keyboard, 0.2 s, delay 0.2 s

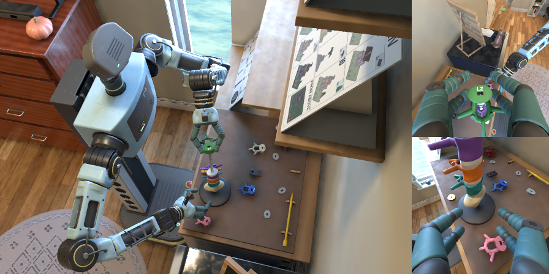R -134 1379 507, 53 64 55, 72 0 -69, 58, tips 19 -37 131, 19 37 131, -19 37 131, -19 -37 131. L -77 1074 576, 6 65 -76, -100 0 -7, 31, tips 19 23 131, 19 -24 131, -19 -26 131, -19 26 131. Base. Camera 2257, -7 87 50, 100 8 0

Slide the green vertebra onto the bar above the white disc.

L> f3
